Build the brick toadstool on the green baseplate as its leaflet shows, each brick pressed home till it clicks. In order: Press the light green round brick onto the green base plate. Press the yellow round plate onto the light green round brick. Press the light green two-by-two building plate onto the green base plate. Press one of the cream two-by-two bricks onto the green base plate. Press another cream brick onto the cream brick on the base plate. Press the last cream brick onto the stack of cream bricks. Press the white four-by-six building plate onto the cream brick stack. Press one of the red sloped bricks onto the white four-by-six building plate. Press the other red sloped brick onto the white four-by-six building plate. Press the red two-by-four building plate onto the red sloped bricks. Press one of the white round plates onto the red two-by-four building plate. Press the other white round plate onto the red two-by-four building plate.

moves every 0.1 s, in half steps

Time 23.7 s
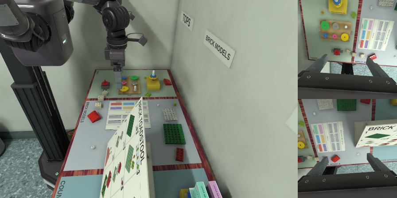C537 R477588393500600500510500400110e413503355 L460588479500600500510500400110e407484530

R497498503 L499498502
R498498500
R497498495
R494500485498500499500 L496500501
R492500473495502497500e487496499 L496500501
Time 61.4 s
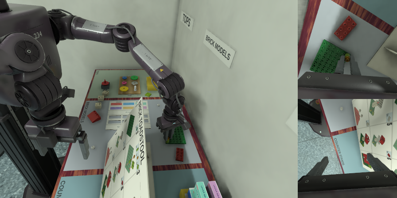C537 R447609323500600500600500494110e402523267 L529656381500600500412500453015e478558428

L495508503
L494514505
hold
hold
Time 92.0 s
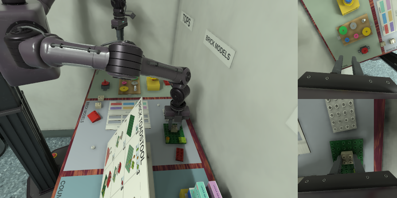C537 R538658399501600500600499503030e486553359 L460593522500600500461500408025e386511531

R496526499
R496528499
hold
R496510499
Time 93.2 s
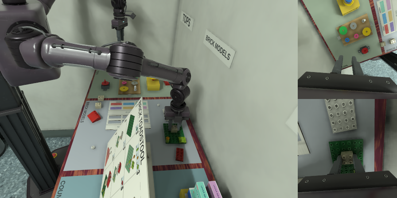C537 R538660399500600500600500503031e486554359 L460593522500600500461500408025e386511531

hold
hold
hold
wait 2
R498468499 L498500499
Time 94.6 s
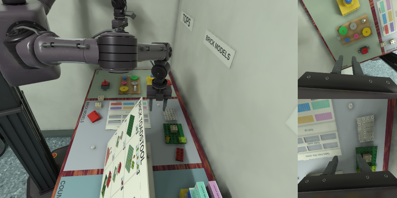C537 R517639411500600500600500504053e483543351 L461593522500600500461500408025e386511530

R391504562
R391504560
R393504561 L496500499
R393506561
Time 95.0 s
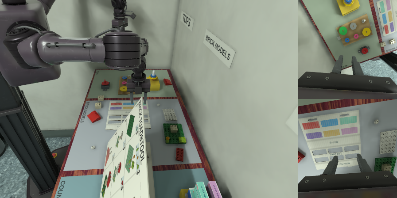C537 R490640427501600500600499505053e485545358 L460593522500600500461500408025e386511530

R393506561499498502500e512504572
R395504561e510502582
R393504561502498501500e503504590
R391504560e497490597
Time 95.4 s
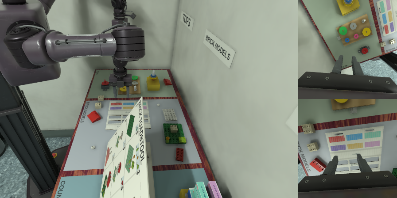C537 R467642441500600500600500506053e487545376 L460593522500600500461500408025e386511531

R393504561e488492607
R395508559500498500500e482508607
R398514556e474522603
R411522549
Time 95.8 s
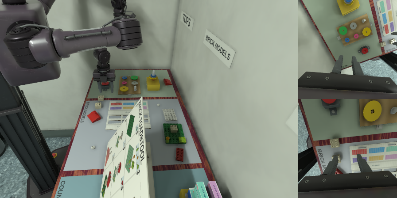C537 R446643452500600500600500508053e483546400 L460594522500600500461500408025e386511531

R431532538
R461538520
R486536504
R499522498
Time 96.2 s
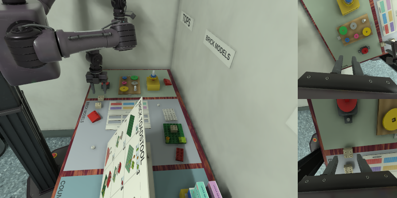C537 R434651460500600499600500507053e479553411 L460593522500600500461500408025e386511530

hold
hold
hold
hold
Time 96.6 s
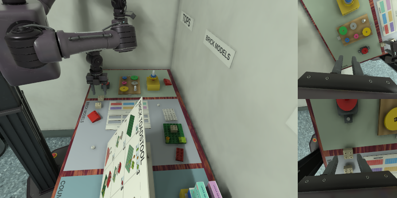C537 R434653460500600500600500507053e479553411 L460593522500600500461500408025e386511531

hold
R501500496 L500498494
R502500494
L499498496
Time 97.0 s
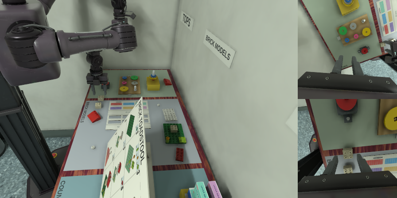C537 R434653459500600500600500508053e479553410 L460593522500600500461500408025e387511530

hold
hold
R502512499500496500493
R502528499500494500500
R501532496
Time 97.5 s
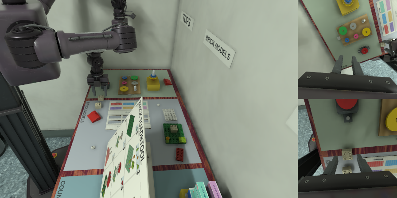C537 R435656459500600500600500510053e479555410 L460593522500600500461500408025e387511530

R499530498
R499520498
R499510498
R501504498
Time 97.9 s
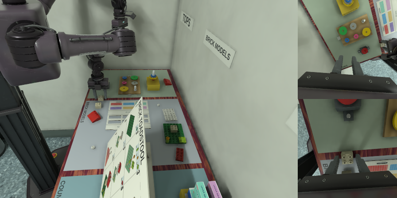C537 R435661459500600500599500510046e478558411 L460593522500600500461500408025e387511530

hold
hold
R499498498500500500460
R499498498500500500460
R499498498500500500460
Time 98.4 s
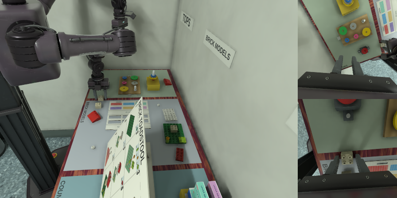C537 R435661459500600500599500510039e478558411 L460593522500600500461500408025e387511530

R499498498500500500460
hold
hold
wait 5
R503470497e506474493 L499498498
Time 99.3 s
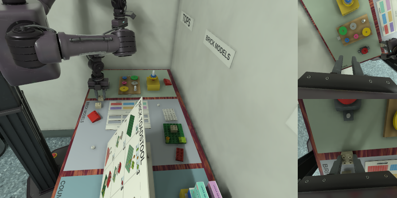C537 R435660459500600499599500510030e478558411 L460593522500600500461500408025e387511530

R513440491 L496496499
R541430472 L496496499
R573436455500502500500
R594452442
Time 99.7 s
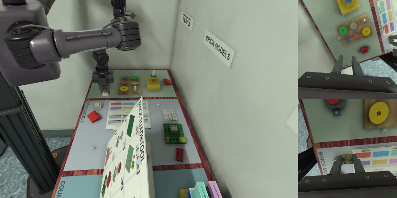C537 R447646453500600500600500509030e483548400 L460593522500600500461500408025e386511530

R604470436500502500500e525468393
R608484435500502500500e515474396
R608492437e507486404
R606496437498502499500e500492413
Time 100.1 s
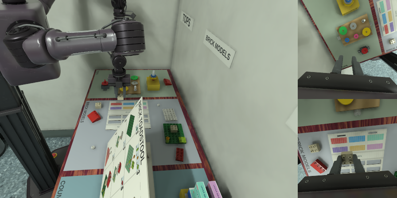C537 R471643439499600500600501508030e487543376 L460593522500600500461500408025e386511531

R606496437e495492424
R608498435501502498500e491494429
R608498435501504498500e491500445
R608498435e491502458
